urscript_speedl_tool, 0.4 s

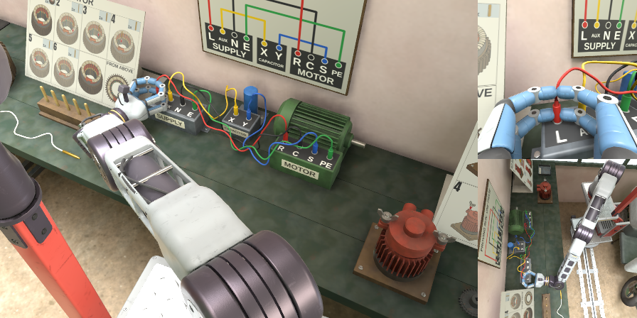R -244 874 1014, 60 0 80, 80 1 -60, 0, tips 19 -7 129, 18 6 130, -18 10 129, -18 -12 130. Base. Camera 965, -2 76 65, 100 2 0

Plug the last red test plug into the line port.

speedl(in_tool([0.005, -0.002, -0.072, 0.00, 0.00, 0.00]), a=5)
rq_move(223)
set_thumb([0.000, -0.012, 0.004])
set_index([0.000, 0.017, 0.005])
set_middle([0.000, 0.014, 0.006])
set_ring([0.000, -0.015, 0.007])
set_base([0.000, 0.000, 0.000])
